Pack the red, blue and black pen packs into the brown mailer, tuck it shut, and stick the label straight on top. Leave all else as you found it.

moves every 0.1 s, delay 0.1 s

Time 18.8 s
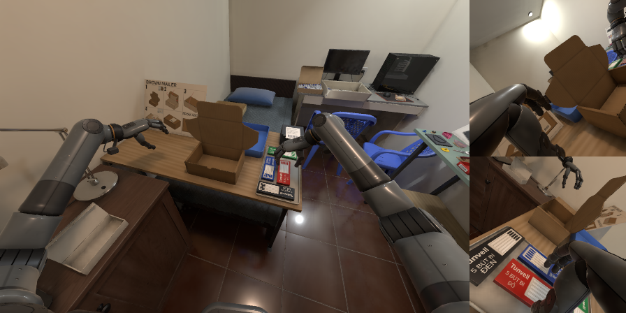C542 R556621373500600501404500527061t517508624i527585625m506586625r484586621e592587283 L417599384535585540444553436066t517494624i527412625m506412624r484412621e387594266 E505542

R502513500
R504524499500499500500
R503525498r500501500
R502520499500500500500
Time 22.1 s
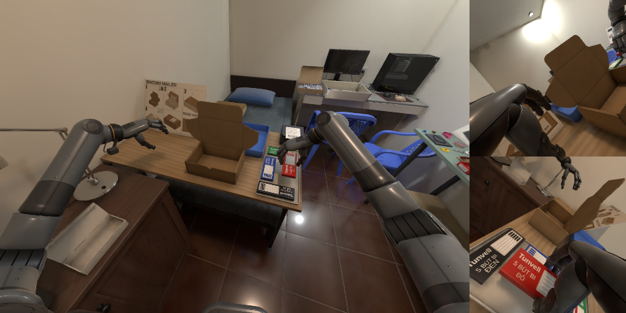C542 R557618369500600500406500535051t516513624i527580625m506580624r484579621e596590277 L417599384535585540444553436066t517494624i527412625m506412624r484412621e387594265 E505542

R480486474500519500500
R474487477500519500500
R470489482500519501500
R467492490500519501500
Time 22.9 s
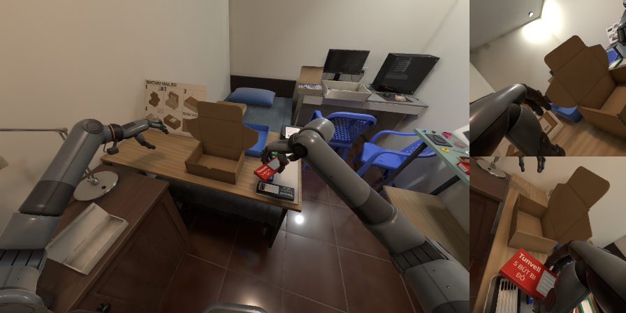C542 R531610359500600500441500581051t516513624i527580625m506580624r484579621e593598274 L417599384535585540444553436066t517494624i527412625m506412624r484412621e387594266 E505542

R464499510500519500500
R465499511501519500500
R465500512501519500500t502514498r500498500
R465500512500519500500
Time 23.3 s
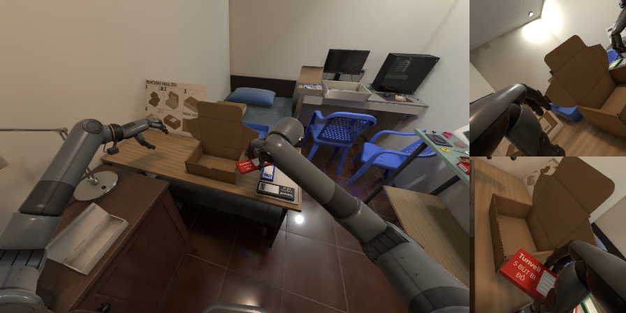C542 R516610364500600500467500594051t516513624i527580625m506580624r484579621e580598282 L417599384535585540444553436066t517494624i527412625m506412624r484412621e387594266 E505542

R466500513500518500500
R465500513501518500500
R465500513501519500500
R465499513500519500500e463484517
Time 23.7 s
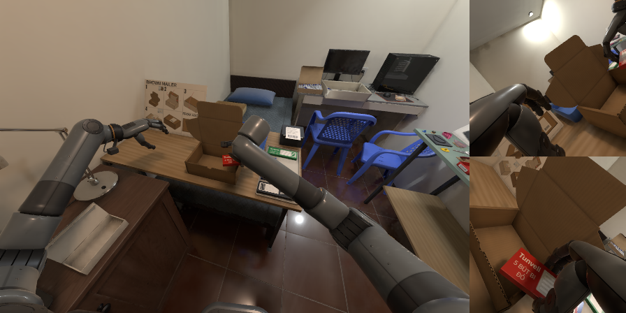C542 R501610370500600500495500600051t517513623i527580625m506580624r485579621e563595290 L417599384535585540444553436066t517494624i527412625m506412624r484412621e387594266 E505542

R465500513500519500500e467475519
R466500513500518500500e467470518
R466502514501517500500e462472513
R468512514501511500500e462481505
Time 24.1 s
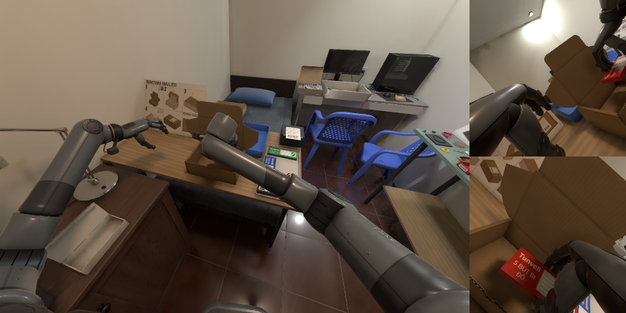C542 R485610376500600500523500597051t517513623i527580625m506580624r485579621e547584298 L417599384535585540444553436066t517494624i527412625m506412624r484412621e387594266 E505542

R472526513
R484540509
R495548505e495506496
R501544502e502506498
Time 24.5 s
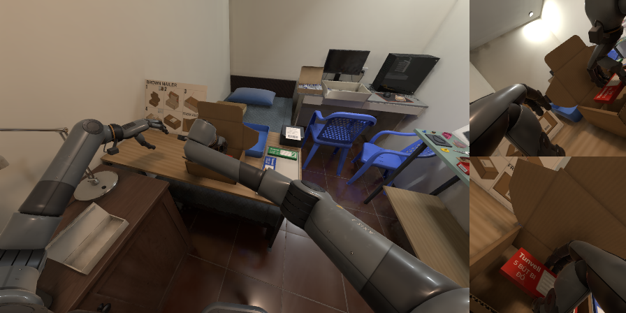C542 R476623381501600500530500595051t517513623i527580625m506580624r485579621e537582297 L417599384535585540444553436066t517494624i527412625m506412624r484412621e387594266 E505542

R502531501t500510499i500494499m500497499r500499500e502505498
R501517499t500504500i500498500m500499500e502503499
R500506499t500499500i500501500m500501500r500501500
Rt500499500i500501500m500502500
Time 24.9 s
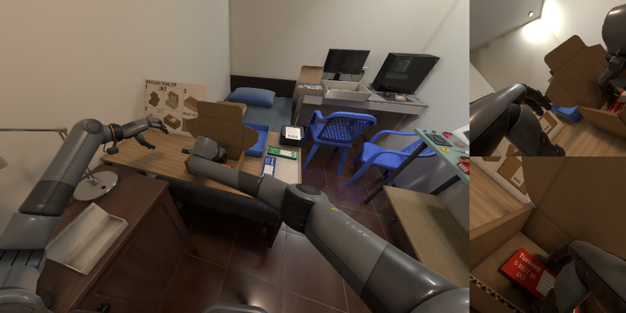C542 R476635381500600501529499596052t517512624i527581625m506580624r484580621e537583296 L417599384535585540444553436066t517494624i527412625m506412624r484412621e387594266 E505542

R500501500t500499500i500502500m500502500r500502500
Rt500498500i500502500m500502500r500503500
Rt500494500i501506500m500506500r499507500
Rt500493500i501507500m500507500
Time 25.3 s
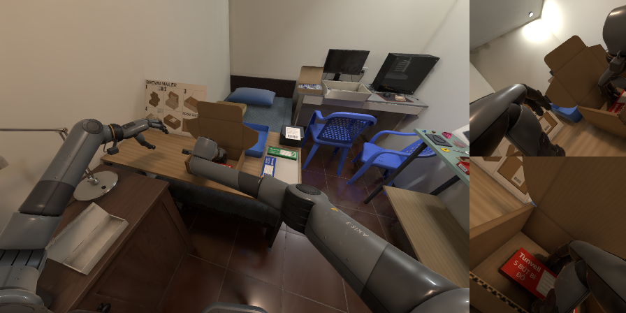C542 R476635381500600500529500596058t517509624i527584625m506584624r484584621e537583296 L417599384535585540444553436066t517494624i527412625m506412624r484412621e387594266 E505542

Rt500494500i501507500m500507500
Rt500498500m500505500
Rt500501500i500499500m500504501r500501500
hold
Rt500504500m500500501
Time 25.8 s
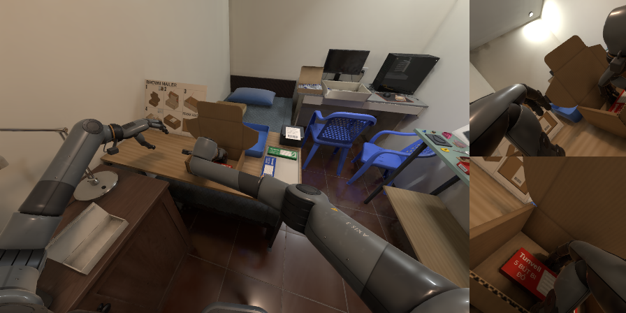C542 R476635381500600501529499596069t517504624i527589625m506589624r484588621e537583296 L417599384535585540444553436066t517494624i527412625m506412624r484412621e387594266 E505542

Rt500501500m500499500
hold
R501498500m500499500
R500484499
R500467499500499500500t500501500r500499500
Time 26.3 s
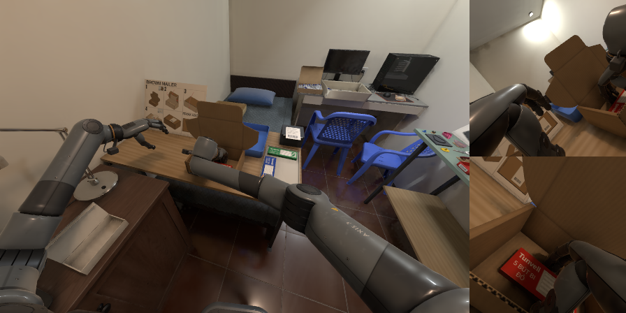C542 R476632381500600500529500596066t517506624i527588625m506588624r484588621e538583296 L417599384535585540444553436066t517494624i527412625m506412624r484412621e387594266 E505542

R500458498500496500500i500499500m500499500
R501457497500492500500
R508464495500488500500
R515473492499484500500e535497504
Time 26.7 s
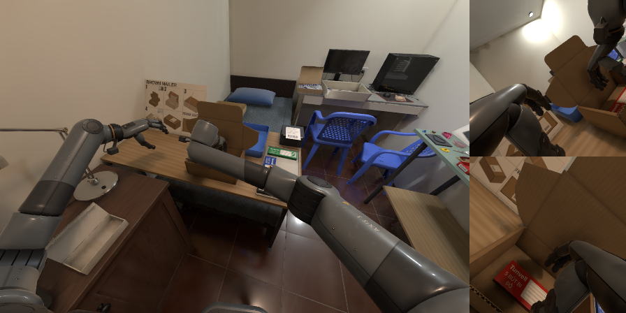C542 R477614380500600501518499598065t517507624i527587625m506588625r484587621e545579299 L417599384535585540444553436066t517494624i527412625m506412624r484412621e387594266 E505542

R525486489499482500500
R531496487500482500500
R534501486500482500500
R534501485499482500500
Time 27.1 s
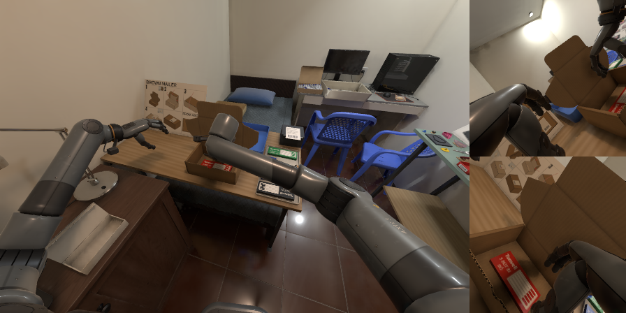C542 R489611374500600501491499600064t517507624i527587625m506588625r484587621e564582297 L417599384535585540444553436066t517494624i527412625m506412624r484412621e387594266 E505542

R534501485499482500500
R533501486499482500500
R534501486499482500500e540499483
R534501486499482500500e539496482
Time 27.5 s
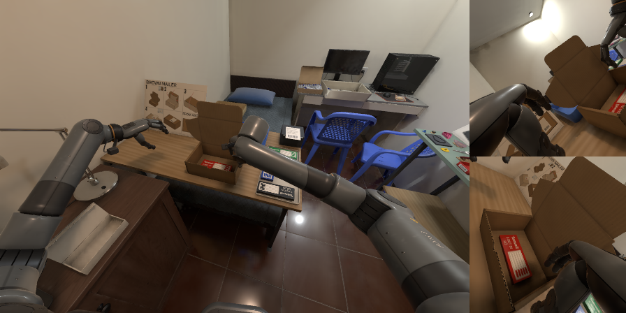C542 R504611368500600501464499593064t517507624i527587625m506588625r484587621e583584290 L417599384535585540444553436066t517494624i527412625m506412624r484412621e387594266 E505542

R534502487499482500500
R534503489499482500500
R535504491499482500500
R536505493499482500500
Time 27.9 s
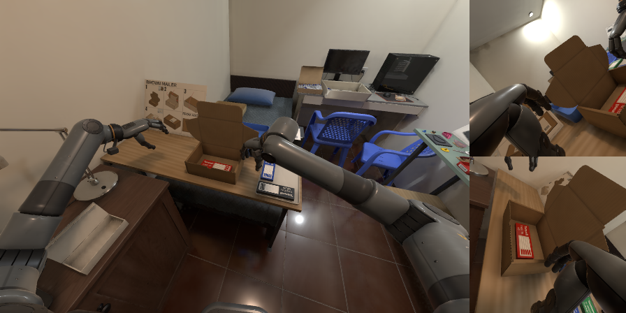C542 R519612363500600501440499580064t517507624i527587625m506588625r484587621e597582282 L417599384535585540444553436066t517494624i527412625m506412624r484412621e387594266 E505542

R536507496499482500500
R535508501500482501500
R531510511500482501500
R525511520500482500500
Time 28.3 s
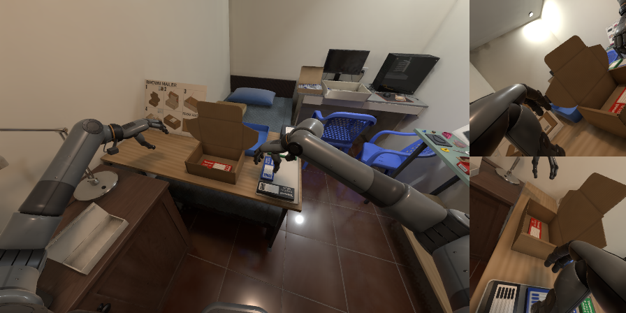C542 R534615364499600501420499560064t517507624i527587625m506588625r484587621e603580277 L417599384535585540444553436066t517494624i527412625m506412624r484412621e387594266 E505542

R516511528499482499500
R509511532500482499500
R505509530500482499500
R504507523500484499500
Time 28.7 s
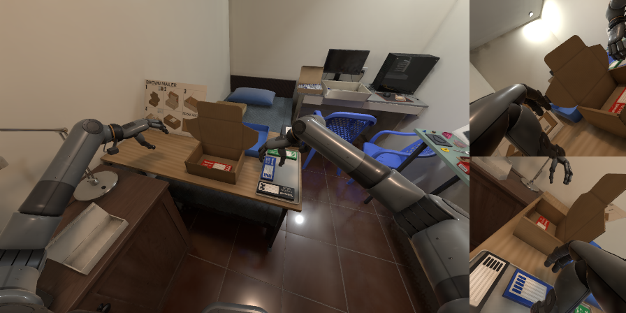C542 R539620376500600500407500537064t517507624i527587625m506588625r484587621e593577287 L417599384535585540444553436066t517494624i527412625m506412624r484412621e387594266 E505542

R502504513501490500500
hold
hold
hold
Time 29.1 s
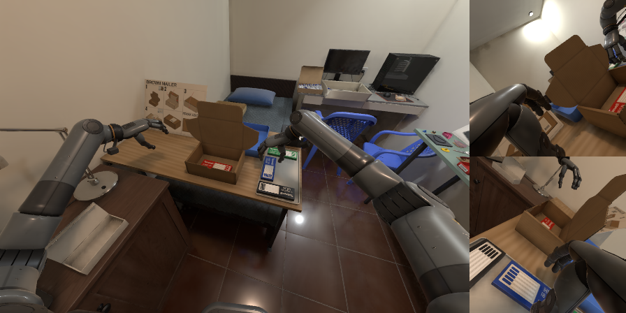C542 R539621379500600501404499528064t517507624i527587625m506588625r484587621e588576291 L417599384535585540444553436066t517494624i527412625m506412624r484412621e387594266 E505542

hold
hold
R501513500
R502526499
R502528499
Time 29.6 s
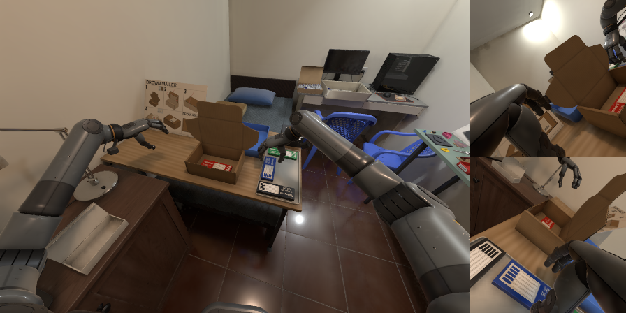C542 R540625379500600501404500528064t517507624i527587625m506588625r484587621e588578290 L417599384535585540444553436066t517494624i527412625m506412624r484412621e387594266 E505542

R502521500
R506512498
R511505496
R510504497
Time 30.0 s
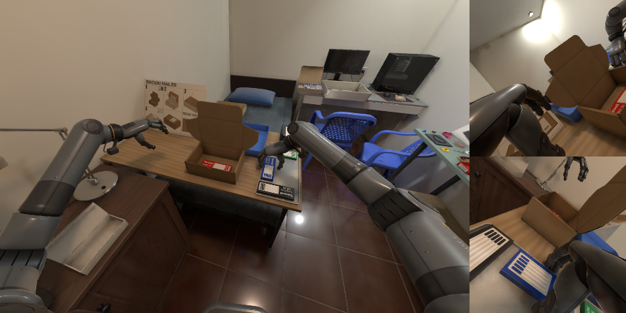C542 R542632379500600501404500528065t517507624i527587625m506588625r484587621e588581289 L417599384535585540444553436066t517494624i527412625m506412624r484412621e387594266 E505542

R506507498
R503507499m500498500
Ri500499500
Rt500505500i499494500m500499501r501494500
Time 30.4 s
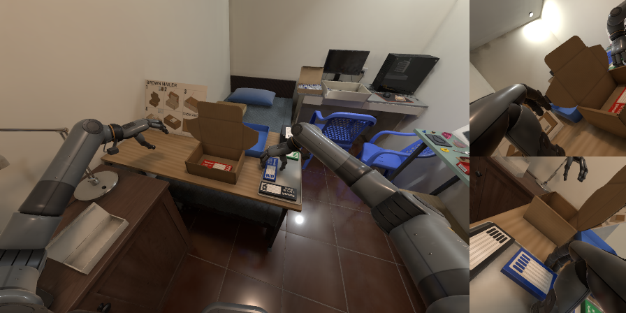C542 R543633379499600502404498528066t517507624i527588625m506589624r484587621e589581289 L417599384535585540444553436066t517494624i527412625m506412624r484412621e387594266 E505542

Ri499489500m500500501r501490500
Rt500505500i499493500r500495500
Rt500504500i500499500r500495500
Rt500504500
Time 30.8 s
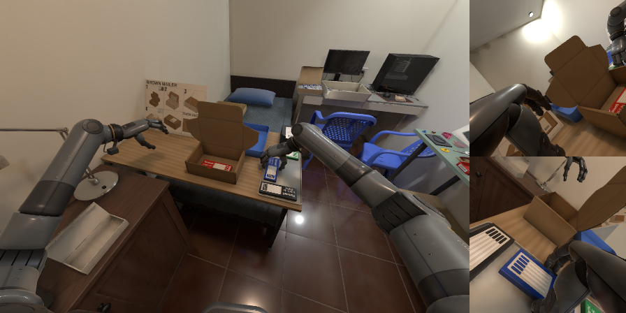C542 R543633379498600502404498528059t517511624i527586625m506589624r484580621e589581289 L417599384535585540444553436066t517494624i527412625m506412624r484412621e387594266 E505542

Rt499500500i500499500m500499500r500501500
Rt500504500i500495500m500497500r500502500
Rt500509499i499492500m500495500
Rt501512499i499491500r500499500
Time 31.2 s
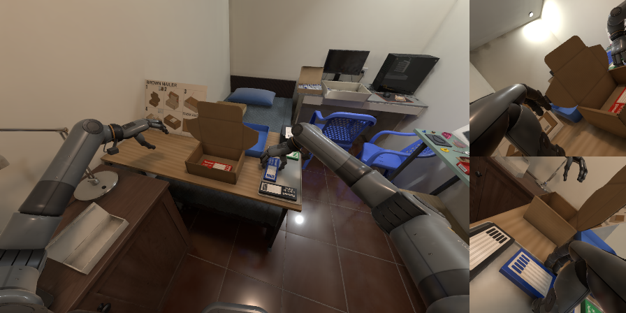C542 R543633379498600502404498528059t517513624i527587624m506589624r484580621e589582289 L417599384535585540444553436066t517494624i527412625m506412624r484412621e387594266 E505542

hold
R503499499t500510499i499490500m500494500r500497500
R503487499i499489500
R501473500t501511499m500495500e506487502
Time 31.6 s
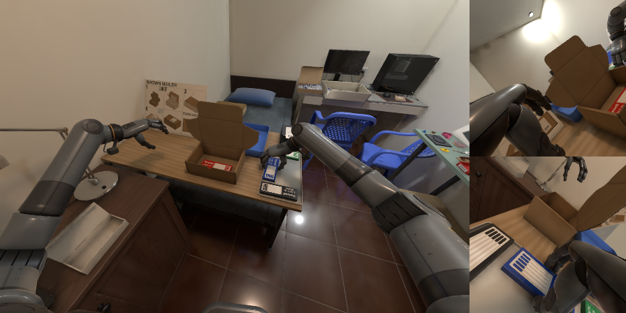C542 R544632378499600501404499528052t517516623i527584625m506585624r484581621e590581288 L417599384535585540444553436066t517494624i527412625m506412624r484412621e387594266 E505542

R500462500t502512498i499489499m500497500r500498500e507482503
R499468499
R499485500
Ri499490499r500498500
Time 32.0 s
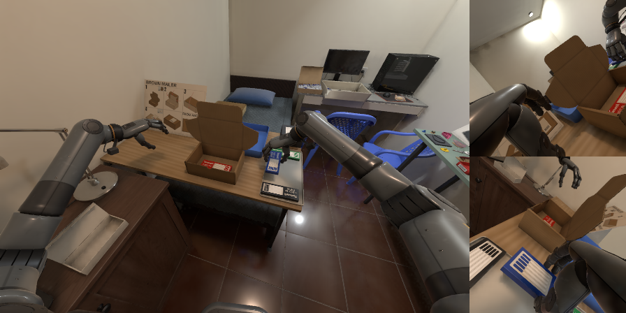C542 R544619378500600501404500528051t516516623i527584625m506583624r485578621e592576289 L417599384535585540444553436066t517494624i527412625m506412624r484412621e387594266 E505542

R501500501
hold
R500499499
R499499498500501500500
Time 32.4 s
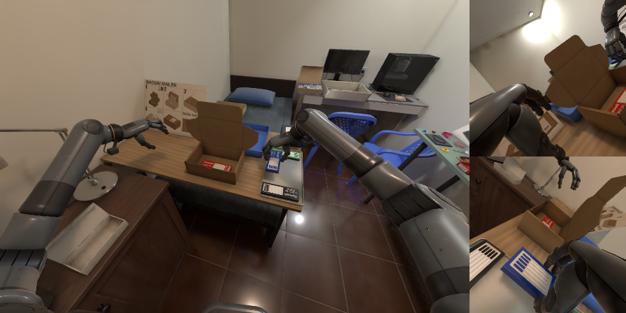C542 R544619378500600501404500528051t516516623i527584625m506583624r485577621e592576289 L417599384535585540444553436066t517494624i527412625m506412624r484412621e387594266 E505542

R497497492500508500500
R495494485500515500500
R492490477500518500500
R490488473500518500500
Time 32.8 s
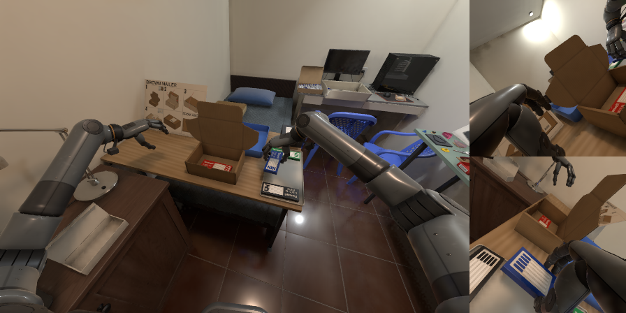C542 R542617374500600501409500543051t516516623i527584625m506583624r485577621e599577282 L417599384535585540444553436066t517494624i527412625m506412624r484412621e387594265 E505542

R488488472500518500500
R486489473499519501500
R480490479499519501500
R474492487500518500500
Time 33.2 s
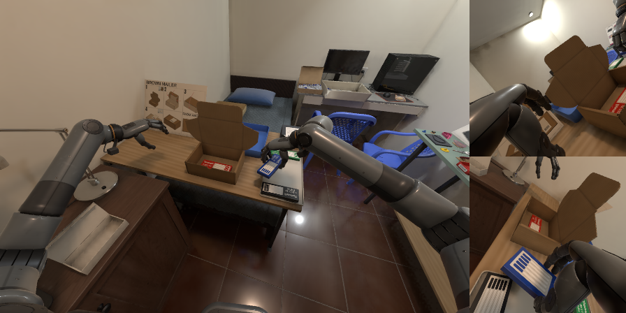C542 R536612362500600501425500566051t516516623i527584625m506583624r485577621e606578275 L417599384535585540444553436066t517494624i527412625m506412624r484412621e387594266 E505542

R470494496500518500500
R468496504500519500500
R468498508500519500500
R469500509500518500500
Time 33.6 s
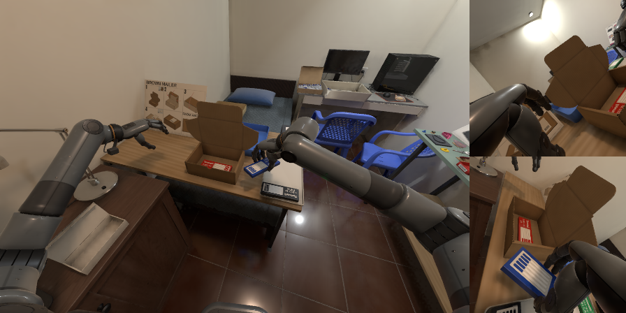C542 R523610361500600501446500584051t516516623i527584625m506583624r485577621e599581281 L417599384535585540444553436066t517494624i527412625m506412624r484412621e387594266 E505542

R469499510500518501500
R470499511500518501500
R470500511500518500500t503512499
R470500511500518499500e466498520
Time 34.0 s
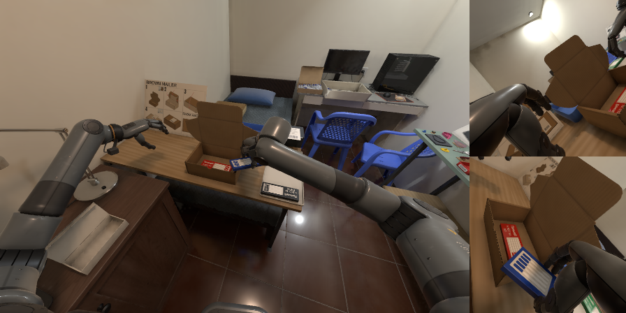C542 R510610366500600500471500596051t516516623i527584625m506583624r485577621e586583289 L417599384535585540444553436066t517494624i527412625m506412624r484412621e387594266 E505542

R469500512500518500500e464496519
R470500512501519500500
R470500511501519500500
R470499511500518500500
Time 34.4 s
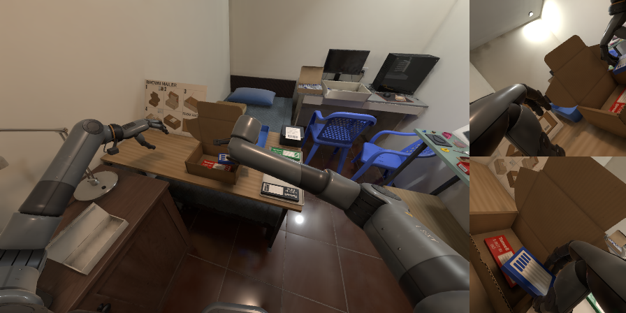C542 R497610371500600500500500600051t518516624i527584625m506583624r485576621e569581297 L417599384535585540444553436066t517494624i527412625m506412624r484412621e387594266 E505542

R470499511500518500500
R469501512501517500500
R467507514501512500500
R466514515500506500500
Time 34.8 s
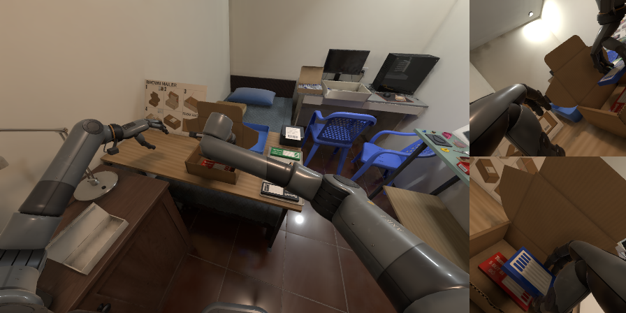C542 R483611377500600500526500597051t518516624i527584625m506583624r485576621e548578300 L417599384535585540444553436066t517494624i527412625m506412624r484412621e387594266 E505542

R479530511500502500500
R493543506e489510494
R501542502e498513495
R502530501t501510499i500493500m500499500e499510496
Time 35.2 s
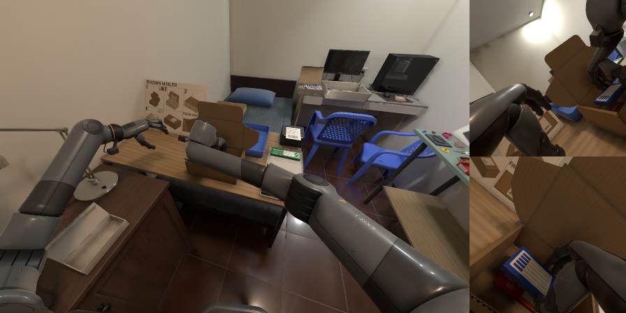C542 R476624381500600500529500596051t518516624i527584625m506583624r485576621e539579298 L417599384535585540444553436066t517494624i527412625m506412624r484412621e387594266 E505542

R501516500t500503500i500498500
R500506499t500498500i500503500m500501500
Rt500497500i500503500m500502500r500501500
R501507500t500496500i500503500m500503500r500502500
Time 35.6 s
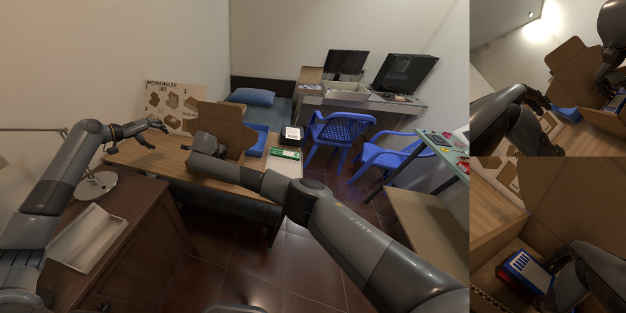C542 R476629382500600501529499596051t518516624i527584624m506584624r485578621e539580298 L417598385535585540444553436066t517494624i527412625m506412624r484412621e387594266 E505542

Rt500496500i500503500m500503500r500502500
Rt500492500i501506500m500505500r499506500
Rt499492500i500505500m500504500r499509500
R500499499500500500500i500502500m500501500r499507500
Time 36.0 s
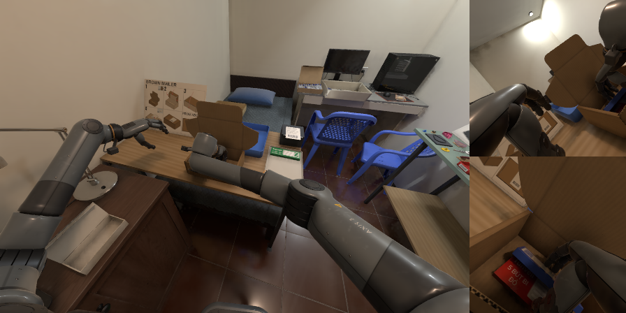C542 R476631381500600500529500596063t518510624i527590625m506589624r484583621e539581297 L417599384535585540444553436066t517494624i527412625m506412624r484412621e387593266 E505542

hold
Ri500498500m500498500
hold
hold
R500482499
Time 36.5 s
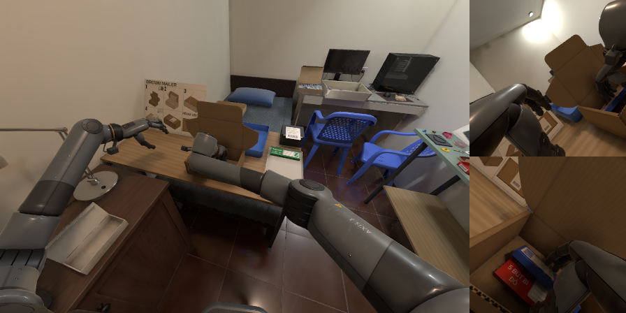C542 R476630381500600500529500596067t517505624i527590624m506588624r484588621e539581298 L417599384535585540444553436066t517494624i527412625m506412624r484412621e387593266 E505542

R501465498i500499500r500499500
R504456497t500505500i500497500m500499500
R510457494t500501500i500498500
R526471490
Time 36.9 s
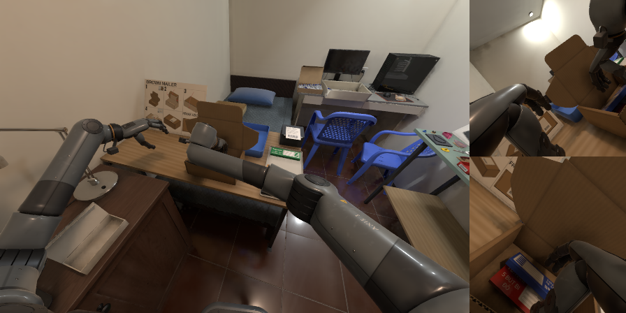C542 R477616380500600501529499596064t517508624i527587624m506588624r484588621e543577300 L417599384535585540444553436066t517494624i527412625m506412624r484412621e387593266 E505542

R541490486e545509499
R550500484e552512494
R551501484499499500500
R550501484
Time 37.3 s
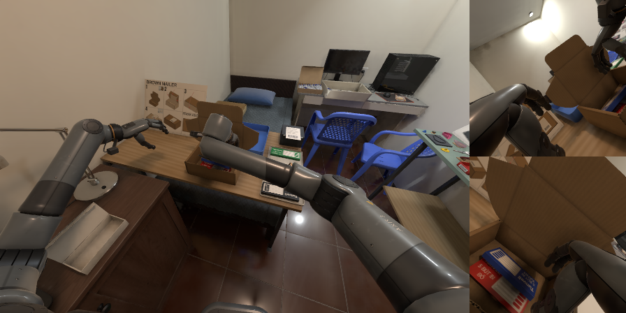C542 R492611375500600501529499596064t517507624i527587624m506587624r484587621e559580299 L417599384535585540444553436066t517494624i527412625m506412624r484412621e387594266 E505542

R549502483
R549504482
R548507480e543508477
R546510477e543506473
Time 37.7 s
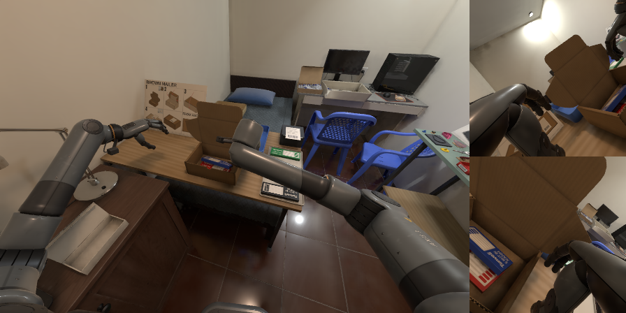C542 R516611366500600501528499596064t517507624i527587624m506587624r484587621e584587289 L417599384535585540444553436066t517494624i527412625m506412624r484412621e387594266 E505542

R544513474
R542515473499499500500
R541516473
R538515476
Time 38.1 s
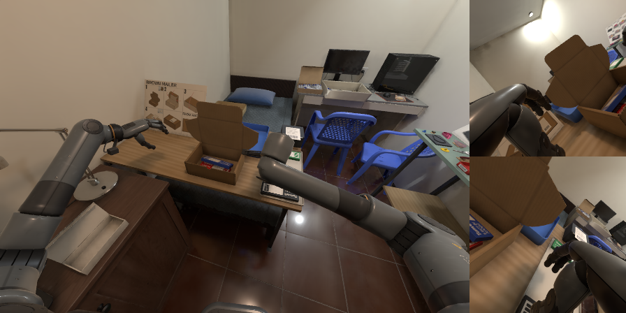C542 R535617355500600501527499596064t517507624i527587624m506587624r484587621e600589274 L417599384535585540444553436066t517494624i527412625m506412624r484412621e387594266 E505542

R532512479e527496469
R518507488
R506502496
hold
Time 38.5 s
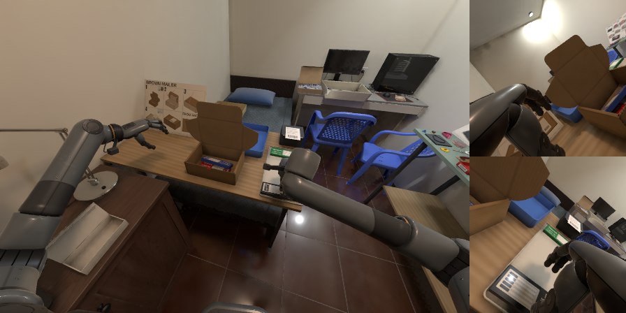C542 R545621348500600501527500596064t517507624i527587624m506587624r484587621e607588266 L417599384535585540444553436066t517494624i527412625m506412624r484412621e387594266 E505542

hold
R500513501
R500525500
R499527500
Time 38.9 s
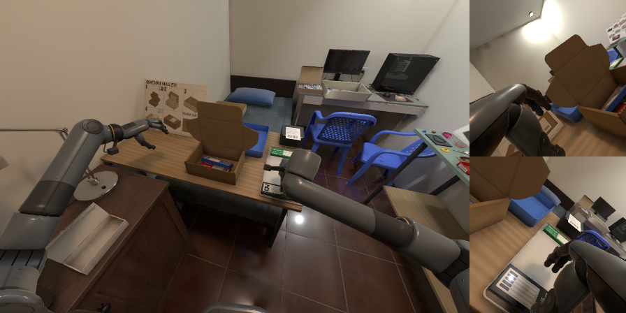C542 R546623348500600500527500596064t517507624i527587624m506587624r484587621e608589265 L417599384535585540444553436066t517494624i527412625m506412624r484412621e387594266 E505542

R500522501
R501512506
R503504510
R502501505
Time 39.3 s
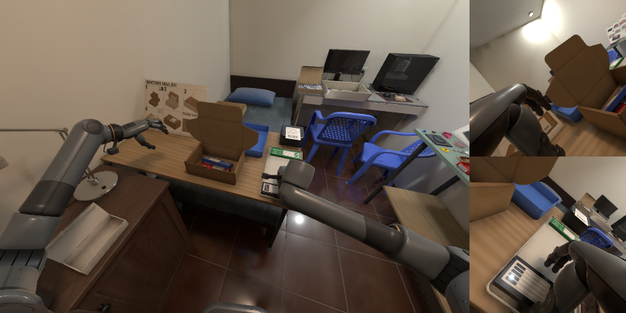C542 R546632350500600500527500596067t516504623i527587624m506587624r484587621e606592265 L417599384535585540444553436066t517494624i527412625m506412624r484412621e387594266 E505542

R500500499
R499505497t500504500
R499511497
R500511498t501503500
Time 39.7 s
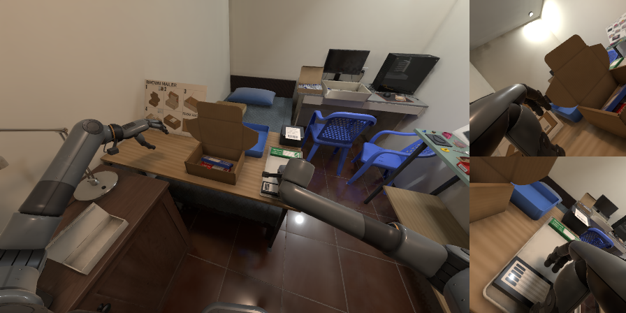C542 R546632350500600500527500596065t516505623i527587624m506587624r484587621e606592264 L417599384535585540444553436066t517494624i527412625m506412624r484412621e387594266 E505542

Rt501506500i499494500m500494500r501494500
Rt501507500m500490500r501490500
Rt501507501i499494500m500495500r500495500
Ri500495500m500495500r500495500
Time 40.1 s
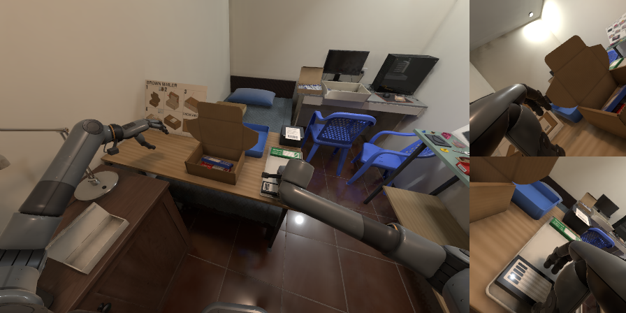C542 R545633350499600499527501596057t515507623i527582624m506580624r484580621e606593265 L417599385535585540444553436066t517494624i527412625m506412624r484412621e387594266 E505542

Ri500496500
R502510500
hold
hold
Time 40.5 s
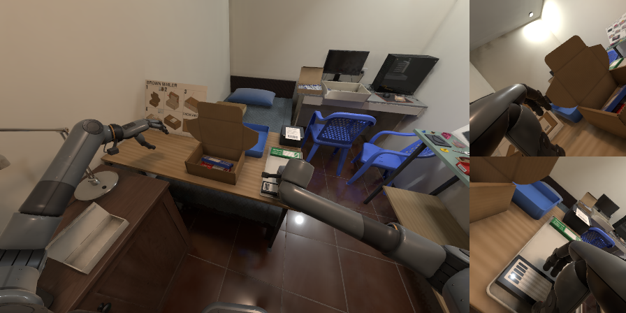C542 R545633350499600499527501596053t515508623i526577624m506577624r485577621e606593265 L417599385535585540444553436066t517494624i527412625m506412624r484412621e387594266 E505542

hold
Rt502502500
Rt502506500i500498500m500499500
Rt502511500i500495500m500498500
Rt502517499i499493499m500496499
Ri500494499
Ri500495500m500496500r501494500
Rt502509501i500498500m500499501r501492500
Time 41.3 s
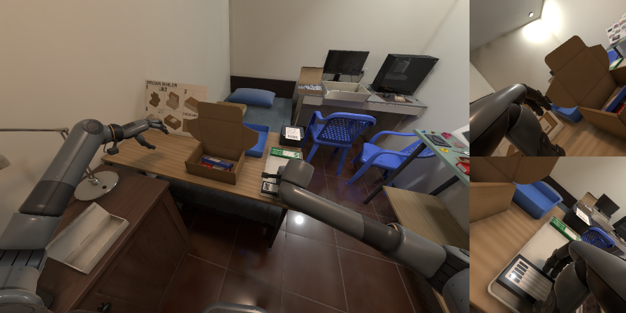C542 R545633350499600499527501596046t515511622i526573624m506573624r485577621e606593265 L417599385535585540444553436066t517494624i527412625m506412624r484412621e387594267 E505542

R503503502
R503490501t502510501m500499500r500496500e503494502
R502477501t502509500i500498500e504490505
R500465501i500503500m500503500r499508500e503488507
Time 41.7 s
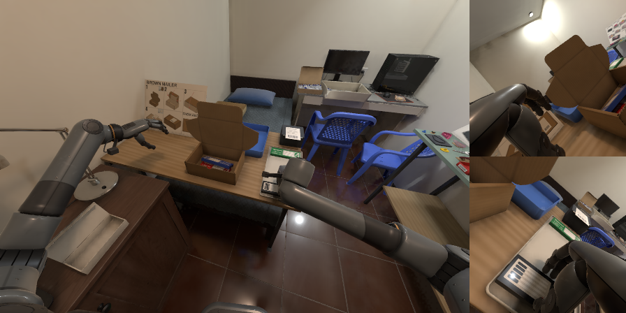C542 R546629349500600499527501596037t517518624i526571624m506572624r485569621e607590265 L417599384535585540444553436066t517494624i527412625m506412624r484412621e387594266 E505542

R500469499t500498500i501506500m500505500
R500484499
R500497500
hold
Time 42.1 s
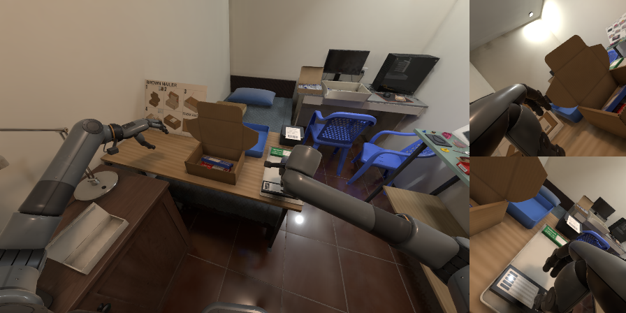C542 R546619350500600500527500596042t517518623i526576624m506577624r485577621e607588267 L417599384535585540444553436066t517494624i527412625m506412624r484412621e387594266 E505542

Rt500499500
hold
R500501499t500496500i500503500m500503500r500503500
R500504499t500491500i501509500m500509500r499509500
